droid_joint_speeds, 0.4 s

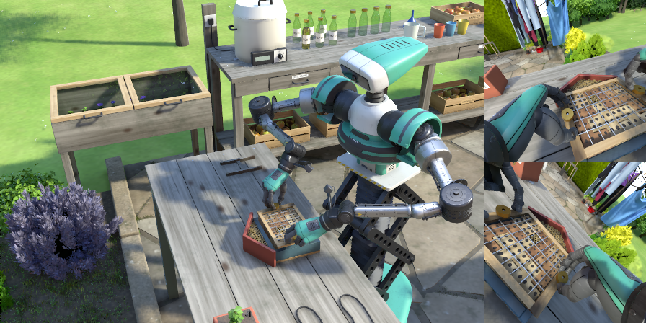R joints 77 49 -88 130 36 -83 84, 426 -90 98, 1 0 -100, 100 -1 1, 19, tips 13 28 124, 24 61 125, 6 63 125, -10 40 63, -21 39 57. L joints 66 65 -80 114 70 -30 43, 481 106 97, -7 -50 -86, -95 29 -9, 52, tips 16 -14 124, 24 -80 126, 7 -80 125, -10 -40 66, -21 -39 59. Torso joints 278. Base. Camera 1414 1174 1263, -48 -71 -52, -82 57 -4

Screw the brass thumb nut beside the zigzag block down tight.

[-0.04, -0.11, 0.03, -0.04, -0.03, -0.24, 0.27, 0.95, 0.004, 0.001, 0.000, 0.000, 0.000, 0.000, 0.001, -0.003, 0.000, 0.000, 0.000, -0.012, 0.000, 0.001, -0.009, 0.00, 0.00, 0.00, 0.00, 0.00, 0.00, 0.00, 0.43, 0.000, 0.000, 0.000, 0.000, 0.000, 0.000, 0.000, 0.000, 0.000, 0.000, 0.000, 0.000, 0.000, 0.000, 0.000, 0.001, 0.000, 0.000, 0.000]
